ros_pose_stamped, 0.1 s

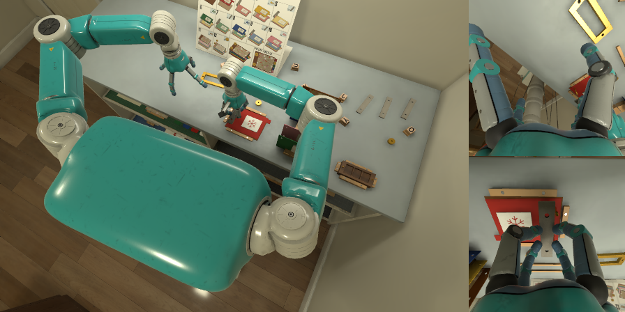R 414 9 71, -1 0 -100, 77 64 -1, 25, tips 0 -18 122, 21 0 123, 0 21 123, -20 0 123. L 426 216 162, 0 0 -100, 100 -9 0, 124, tips 0 69 123, 96 0 109, 0 -69 123, -95 0 110. Base. Camera -6 -209 845, 30 18 -94, 38 -92 -6
right_pose: {position: {x: 0.4139, y: 0.0091, z: 0.0705}, orientation: {x: -0.423, y: -0.906, z: 0.002, w: 0.003}}
right_gripper: {position: 0.0255}
right_thumb: {thumb_x: 0.0000, thumb_y: -0.0183, thumb_z: 0.1224}
right_index: {index_x: 0.0205, index_y: 0.0000, index_z: 0.1226}
right_middle: {middle_x: 0.0000, middle_y: 0.0205, middle_z: 0.1229}
right_ring: {ring_x: -0.0204, ring_y: 0.0000, ring_z: 0.1231}
left_pose: {position: {x: 0.4261, y: 0.2160, z: 0.1625}, orientation: {x: 0.739, y: 0.673, z: -0.001, w: 0.001}}
left_gripper: {position: 0.1244}
left_thumb: {thumb_x: 0.0000, thumb_y: 0.0689, thumb_z: 0.1229}
left_index: {index_x: 0.0960, index_y: 0.0000, index_z: 0.1087}
left_middle: {middle_x: 0.0000, middle_y: -0.0689, middle_z: 0.1231}
left_ring: {ring_x: -0.0951, ring_y: 0.0000, ring_z: 0.1096}
base: {forward: 0.0000, left: 0.0000, turn_left: 0.000}

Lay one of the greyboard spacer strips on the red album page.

right_pose: {position: {x: 0.4164, y: 0.0129, z: 0.0692}, orientation: {x: -0.427, y: -0.904, z: 0.002, w: 0.003}}
right_gripper: {position: 0.0106}
right_thumb: {thumb_x: 0.0000, thumb_y: -0.0103, thumb_z: 0.1186}
right_index: {index_x: 0.0075, index_y: 0.0000, index_z: 0.1166}
right_middle: {middle_x: 0.0000, middle_y: 0.0076, middle_z: 0.1168}
right_ring: {ring_x: -0.0064, ring_y: 0.0000, ring_z: 0.1161}
left_pose: {position: {x: 0.4260, y: 0.2158, z: 0.1625}, orientation: {x: 0.739, y: 0.673, z: -0.001, w: 0.001}}
left_thumb: {thumb_x: 0.0000, thumb_y: 0.0691, thumb_z: 0.1230}
left_index: {index_x: 0.0963, index_y: 0.0000, index_z: 0.1089}
left_middle: {middle_x: 0.0000, middle_y: -0.0688, middle_z: 0.1232}
left_ring: {ring_x: -0.0972, ring_y: 0.0000, ring_z: 0.1083}
